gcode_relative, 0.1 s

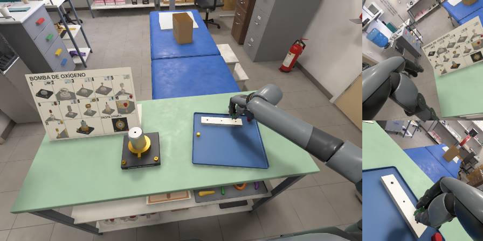R 615 -326 86, 1 -1 -100, 98 22 0, 6, tips 16 34 124, 24 57 126, 6 55 124, -13 42 57. L 358 421 456, -1 0 -100, -95 -30 1, 96, tips 17 13 122, 29 -106 123, 6 -107 125, -18 -107 121. Base. Head -8 50. Camera 126 -11 678, 63 -9 -77, -14 -99 0

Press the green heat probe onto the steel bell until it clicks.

T1 G91 G1 X-4.2 Y22.1 Z7.6 A-0.1 B-0.1 C2.1 S0.0
T1 M100 (thumb) 0.8 2.5 -1.2
T1 M100 (index) 0.0 -1.1 -0.2
T1 M100 (middle) 0.0 -1.2 -0.2
